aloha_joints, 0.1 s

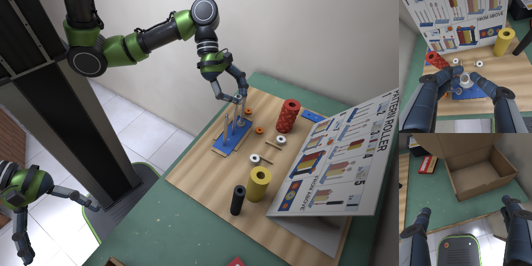R joints -2 -41 129 50 -55 57, 358 -145 179, 70 0 -71, 1 -100 0, 126, tips 0 -75 146, 12 74 147, -12 74 147. L joints 56 -20 128 47 -106 30, 371 405 226, 68 23 -70, 5 -96 -27, 13, tips 0 16 146, 12 -12 146, -12 -16 147. Torso joints 802. Base. Camera 678 -9 687, -48 40 -78, 67 74 -4
[0.977, -0.351, 2.243, 0.823, -1.854, 0.525, 0.11, 0.000, 0.016, 0.146, 0.012, -0.012, 0.146, -0.012, -0.016, 0.147, -0.040, -0.722, 2.259, 0.870, -0.955, 0.998, 1.00, 0.000, -0.075, 0.146, 0.012, 0.074, 0.147, -0.012, 0.074, 0.147, 0.802, 0.000, 0.000, 0.000]

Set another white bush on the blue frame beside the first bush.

[1.048, -0.347, 2.210, 0.825, -1.893, 0.449, 0.00, 0.000, 0.013, 0.144, 0.012, -0.010, 0.145, -0.012, -0.011, 0.146, -0.039, -0.722, 2.259, 0.871, -0.955, 0.997, 1.00, 0.000, -0.075, 0.146, 0.012, 0.074, 0.147, -0.012, 0.074, 0.147, 0.802, 0.000, 0.000, 0.000]
